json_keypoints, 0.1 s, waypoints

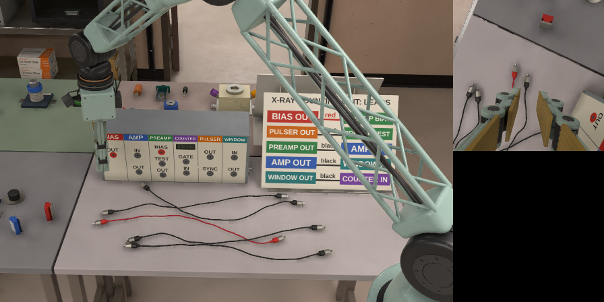R 785 -488 199, 5 1 -100, 30 -95 0, 28. Camera 437 689 1087, 0 -81 -58, -100 -2 2
{"arm": {"points": [779.7, -489.8, 318.4, 778.3, -465.0, 198.5, 792.7, -511.2, 198.5]}}

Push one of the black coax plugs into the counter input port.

{"arm": {"points": [779.4, -489.9, 277.9, 778.3, -464.9, 158.0, 792.6, -511.2, 158.0]}}
